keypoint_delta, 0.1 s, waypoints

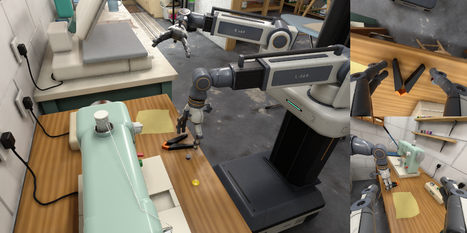R -13 348 939, -23 27 -93, -94 -30 15, 126, tips 0 -75 146, 12 74 147, -12 74 147. L 54 604 671, -14 99 -8, 49 0 -87, 87, tips 0 53 145, 12 -51 147, -12 -51 147. Camera 1412, 0 60 80, 100 -1 0

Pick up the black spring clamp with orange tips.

R500500499500500501500499501 L500508500502500496498500504t500501501i500499500m500499500
